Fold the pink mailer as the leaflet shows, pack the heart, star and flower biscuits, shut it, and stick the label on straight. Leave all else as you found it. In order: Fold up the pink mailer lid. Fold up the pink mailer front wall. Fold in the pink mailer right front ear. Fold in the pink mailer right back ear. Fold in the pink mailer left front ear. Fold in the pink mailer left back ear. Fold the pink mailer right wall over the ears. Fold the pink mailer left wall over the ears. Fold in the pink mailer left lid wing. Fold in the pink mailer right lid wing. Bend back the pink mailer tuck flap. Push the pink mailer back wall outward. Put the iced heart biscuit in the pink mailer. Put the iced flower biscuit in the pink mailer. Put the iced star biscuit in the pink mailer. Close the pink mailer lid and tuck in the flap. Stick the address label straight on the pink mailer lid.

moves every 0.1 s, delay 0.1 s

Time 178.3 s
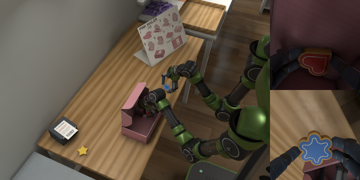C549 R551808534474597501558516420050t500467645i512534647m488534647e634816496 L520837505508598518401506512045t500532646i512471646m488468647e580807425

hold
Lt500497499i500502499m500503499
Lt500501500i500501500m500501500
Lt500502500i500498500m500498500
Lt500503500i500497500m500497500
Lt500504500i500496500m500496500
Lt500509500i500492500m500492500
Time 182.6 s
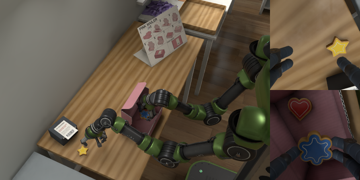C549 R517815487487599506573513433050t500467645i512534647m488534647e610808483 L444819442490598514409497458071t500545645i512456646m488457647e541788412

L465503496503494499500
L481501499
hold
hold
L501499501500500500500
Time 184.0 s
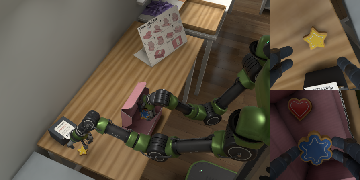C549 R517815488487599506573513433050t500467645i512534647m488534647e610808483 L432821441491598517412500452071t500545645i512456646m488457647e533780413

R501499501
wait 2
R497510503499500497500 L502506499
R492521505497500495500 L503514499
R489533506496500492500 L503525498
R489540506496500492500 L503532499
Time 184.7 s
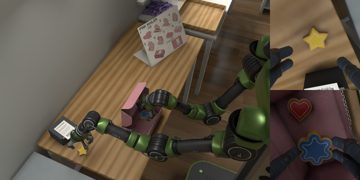C549 R517818488490599505573511432050t500467645i512534647m488534647e609808484 L432822441491598517412500452071t500545645i512456646m488457647e534780413

R492542505496499493500 L502533499
R495541504497500494500 L502531499
R498535502 L502525499
R500527501 L502521499
R501517500 L502513500
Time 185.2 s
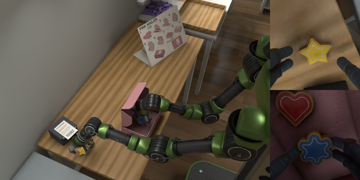C549 R513833490500600501574501432050t500467645i512534647m488534647e607807485 L432834441491598517412500452071t500545645i512456646m488457647e535782412

R501508500 L502507500
hold
hold
hold
Rt500504499i500496499m500495499 Lt500496500i500504500m500504500
Rt500501500i500499500m500498500 Lt500495500i500505500m500505500
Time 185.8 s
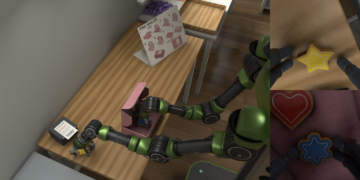C549 R513838490500600500574500432050t500467645i512534647m488534647e608808486 L432838441491598517412500452071t500545645i512456646m488457647e535782412

Rt500499500i500501500m500501500 Lt500495500m500505500
Rt500498500i500502500m500503500 Lt500495500i500505500m500505500
Rt500497500i500504500m500504500 Lt500495500i500505500m500505500
Rt500496500i500505500m500505500 Lt500495500i500505500m500505500
Rt500494500i500505500 Lt500495500i500505500m500505500
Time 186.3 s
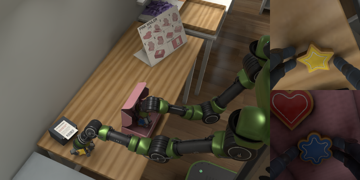C549 R513838490500600500574500432055t500464645i512536647m488536647e608808486 L432838441491598517412500452059t500538645i512461646m488463647e535782412

Ri500503500 Lt500495500i500505500m500505500
Lt500495500i500505500m500505500
Lt500501500i500505500m500500499
Lt500501500i500505500
Li500505500
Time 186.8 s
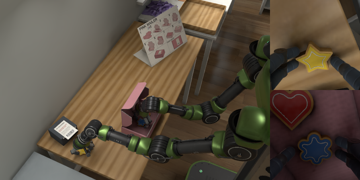C549 R513838490500600501574500432064t500459645i512540647m488540647e608808486 L432838441491598517412500452051t500535646i512468646m488466647e535782412

Li500505500
Lt500497499i500501500m500502500
Lt500493498i500503499m500504500
Lt500492498m500505500
Lt500493499i500505499
hold
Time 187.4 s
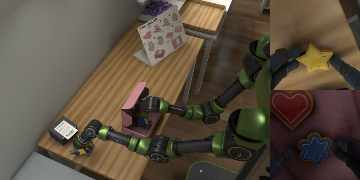C549 R513838490500600501574500432064t500459645i512540647m488540647e608808486 L432838441491598517412500452048t500533645i512469646m488467646e535782412

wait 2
R501498500
R501489500500500501500
R502478500500500502500
R503466499501500503500
R505458499502500504500
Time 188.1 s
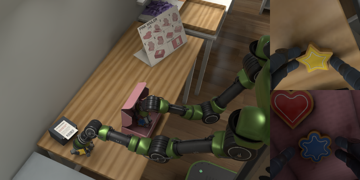C549 R513835490499600501574501432064t500459645i512540647m488540647e608808486 L432838441491598517412500452048t500533645i512469646m488467646e535782412

R514450498504500508500
R525447500505502512500
R540453510506505513500
R552463524505509513500
R558475539503511511500
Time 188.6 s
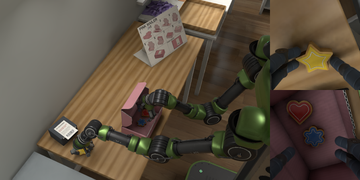C549 R519817490488599505572513431064t500459645i512540647m488540647e612809485 L432838441491598517412501452048t500533645i512469646m488467646e535782412

R558484549501512508500
R555491557500513505500
R549496561499514503500
R540497564498515502500
R531498563497516501500
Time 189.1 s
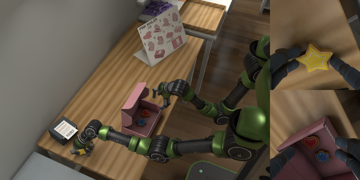C549 R541810511477597510556521420064t500459645i512540647m488540647e631816491 L432838441491598517412500452048t500533645i512469646m488467646e535782412

R522497554497515501500
R516498542498512501500
R510498526499508501500
hold
hold
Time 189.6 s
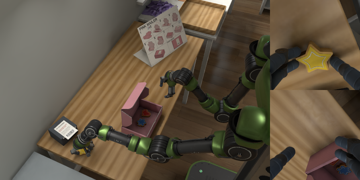C549 R548810529478597510542519411064t500459645i512540647m488540647e631816494 L432838441491598517412500452048t500533645i512469646m488467646e535782412

hold
hold
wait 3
R500500499
L501499499
Lt500495500m500506499
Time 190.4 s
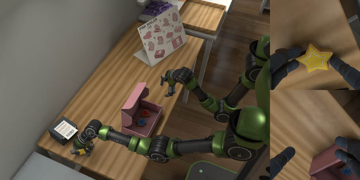C549 R548810530478597510541519411064t500459645i512540647m488540647e631816494 L432838441491598517412500452048t500533645i512469646m488467646e535782412

hold
hold
R499500502494504504500 L501488500
R497501504488509509500 L501475500
R494503507479516516500 L503457500
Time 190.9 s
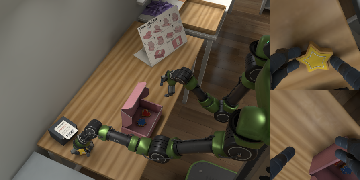C549 R548810530476597508539517410064t500459645i512540647m488540647e631816494 L432837441491598517412500452048t500534646i512469646m488467646e535782412

R492505509472521522500 L507448501500501501500
R490506510467526525500 L516453502499502501500
R489506510464529526500 L527466503498504502500
R488506510462532525500 L536480504497505502500
R487506510461534523500 L541488504497506502500
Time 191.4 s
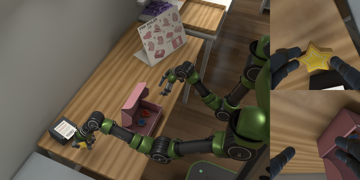C549 R543812533448584483509485401064t500459645i512540647m488540647e635816496 L437821441490598516411498454048t500534646i512470646m488467646e537785412

R487507510461535521500 L543492505497507502500
R487507509461536519500 L545493505497507502500
R487507509461537517500 L545494505497507503500
R486507508460538515500 L546494505497506503500
R486507508460538513500 L545494504498506503500
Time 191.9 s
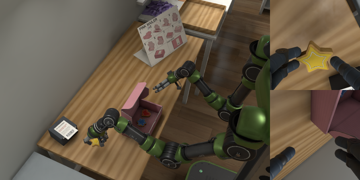C549 R537814536419554478476435428064t500459645i512540647m488540647e640817496 L454818444487598513407493463048t500534646i512470646m488467646e550796412

R486507508460539510500 L545494504498506502500
R486506507460539508500 L544495504498506502500
R486506506460540506500 L543495505498506502500
R485506506460540503500 L543495505498506502500
R485505507460540501500 L543494505498505502500
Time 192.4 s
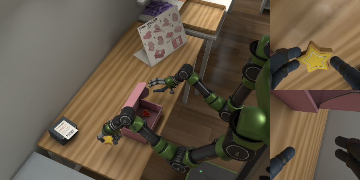C549 R530816539407537501463408489064t500459645i512540647m488540647e641817495 L471816446485598511405488470048t500534646i512470646m488467646e562804410

R484505507461540499500 L543494504498505502500
R484504507461540497500 L544494504498505502500
R484504506460540494500 L545494504499506502500
R484503507460540493500 L546494505499506502500
R484503507460540490500 L545494505499506503500
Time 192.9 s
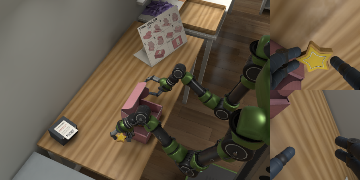C549 R524818543417548527473422556064t500459645i512540647m488540647e634816499 L488814448482598510404485478048t500534646i512470646m488467646e574810408

R484503507461539488500 L545494505499506503500
R483503508461539486500 L544494504499505502500
R483503508461538485500 L543495504499505502500
R484502508462536484500 L542495505499505502500
R485502508464533483500 L541495510499506502500
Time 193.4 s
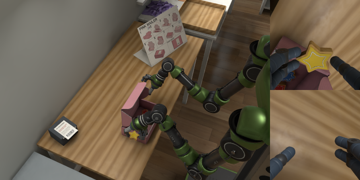C549 R517821546445577531504465594064t500459645i512540647m488540647e618810507 L505812450479597510403481485048t500534646i512470646m488467646e585814405

R488501507470527485500 L538496524499507501500
R491501505477521488500 L531497540498509501500
R495500503486513493500 L517502552498514498500
L502507556497517495500
L488511543498518493500
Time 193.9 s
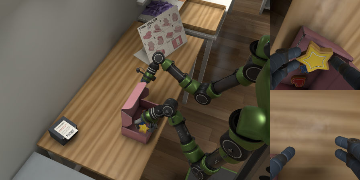C549 R513822548468593515531495595064t500459645i512540647m488540647e606803516 L516811463479597510402479498048t500534646i512470646m488467646e590815406

L480512527498517492500
R500499499500500500500 L482509511
hold
hold
hold
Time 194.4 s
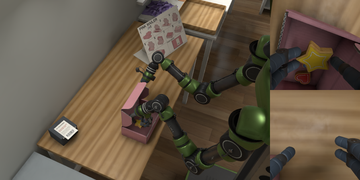C549 R513822548469594515532496595064t500459645i512540647m488540647e605802516 L511815472489599510402488515048t500534646i512470646m488467646e583812413

hold
L496510502499500497500
L492521503498500494500
L488533505496500492500
L488540504496500492500
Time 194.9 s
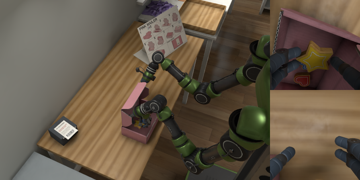C549 R513822548469594515532496595064t500459645i512540647m488540647e605802516 L509819473493599509402491516048t500534646i512470646m488467646e582811413

L491542503496501493500
L495541502497501494500
L498535501
L499527500
L500517499
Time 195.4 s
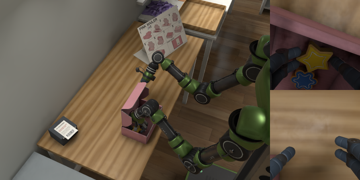C549 R513822548469594515532496595064t500459645i512540647m488540647e605802516 L506834474502600505401501517048t500534646i512470646m488467646e580811413

hold
hold
hold
hold
hold
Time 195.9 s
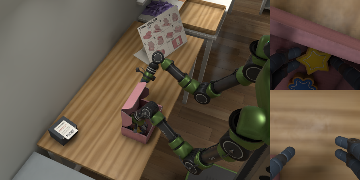C549 R513822548469594515532496595064t500459645i512540647m488540647e605802516 L506837474502600505401501517048t500534646i512470646m488468646e581811412

hold
Lt500497500i500502500m500502500
Lt500499500i500500501m500501500
Lt500502500i500498500m500498500
Lt500503500i500497500m500497500
Lt500504500i500496499m500496500
Lt500505500i500493500m500494500
Lm500496500
hold
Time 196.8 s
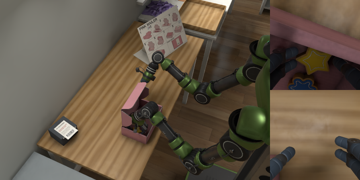C549 R513822548469594515532496595064t500459645i512540647m488540647e605802516 L506838474502600505401501517058t500539646i512464646m488462646e581811412

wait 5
Lm500499501
L501494499
L501485499501500501500
L501475499
L502467499501500502500
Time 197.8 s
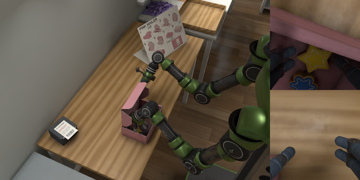C549 R513822548469594515532496595064t500459645i512540647m488540647e605802516 L506835474501600505401501517062t500540646i512461647m488460647e581811412

L505461498502499504500
L509457495503499507500
L513458494504499508500
L513463493504500508500
L511473495503500506500
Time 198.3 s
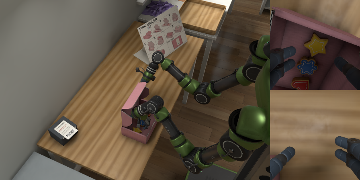C549 R513822548469594515532496595064t500459645i512540647m488540647e605802516 L509820473494599509401493516062t500540646i512461647m488460647e581811413

L507484496502500504500
hold
hold
hold
hold
L510495498500501501500t500492500i500508500m500508500
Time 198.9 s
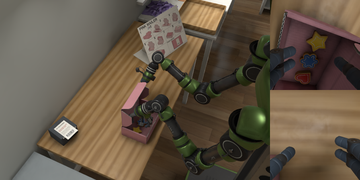C549 R513822548469594515532496595064t500459645i512540647m488540647e605802516 L511815472489599511402488515062t500540646i512461647m488460647e582812412

L520490496500501502500t500488500i500512500m500512500
L529485495500502504500t500488500i500512500m500512500
L532481496500502505500t500488500i500511500m500512500
L531479497500503505500t500493498i500505499m500506499
L529476499500503506500t500497500i500503500
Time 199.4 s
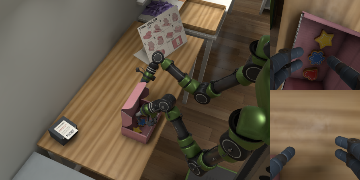C549 R513822548469594515532496595064t500459645i512540647m488540647e605802516 L519810471485598511403484517034t500526646i512475647m488474647e586813411

L525474501500504506500t500494499i500505499m500505499
L522472503500504507500t500486496i500511497m500511497
L515470506500504507500t500498500i500502500m500502500
L509469508501503507500t500504501i500498501
L501470511501503507500
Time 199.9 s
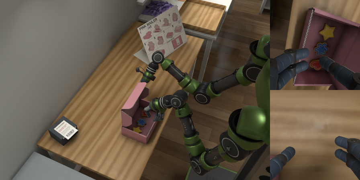C549 R513822548469594515532496595064t500459645i512540647m488540647e605802516 L527800473477597512406475522018t500517644i512482645m488482645e589813412

L494471512501503506500
L488472513501503506500
L484471514500503504500
L484463514499504502500
L486453515498505499500
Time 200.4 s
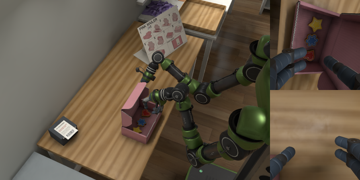C549 R513822548469594515532496595064t500459645i512540647m488540647e605802516 L523789478471595513409468526027t500523645i512478647m488479646e585810420

L484446517497505497500
L478445520496506495500
L465459524495505493500
L453476527495504492500
L445491528495503492500
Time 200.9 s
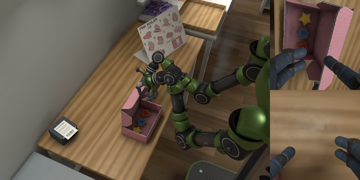C549 R513822548469594515532496595064t500459645i512540647m488540647e605802516 L514771486477597510409475534027t500523645i512478647m488479646e571797437

L444499527496503492500
L451502523497502494500
L462502518499501495500
L476502511
hold
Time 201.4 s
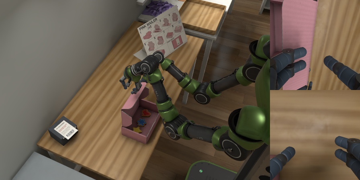C549 R513822548469594515532496595064t500459645i512540647m488540647e605802516 L495770495487599506408486537027t500523645i512478647m488479646e557783443

hold
hold
L500499499
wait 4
L501499498
hold
hold
Rt500503500i500498500m500498500 L504508497497501495500
